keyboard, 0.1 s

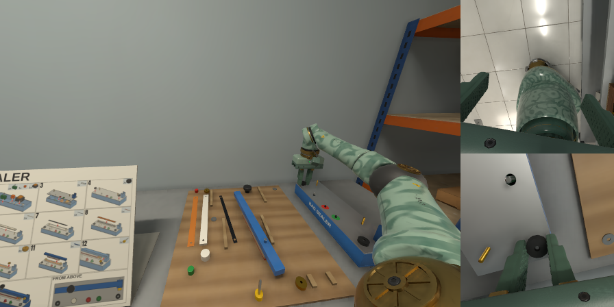R 321 350 588, -1 100 1, -100 -1 -3, 23. L -368 361 -223, 6 100 -5, 25 3 97, 110. Base. Head -46 20. Camera 424, 0 35 94, 100 0 0

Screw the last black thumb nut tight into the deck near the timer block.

R> e12 x23
